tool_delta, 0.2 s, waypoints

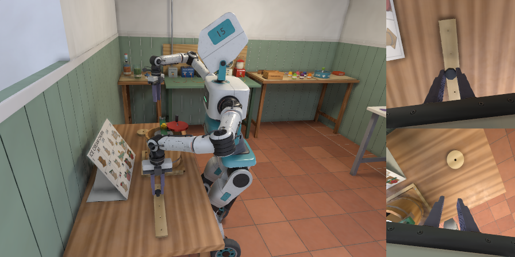R -230 516 1569, 0 100 0, 45 0 89, 34. L -138 746 888, 0 100 0, 98 0 22, 28. Base. Camera 823, 2 42 91, 100 -4 0

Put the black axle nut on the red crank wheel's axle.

R500500500 L510504450499500487472
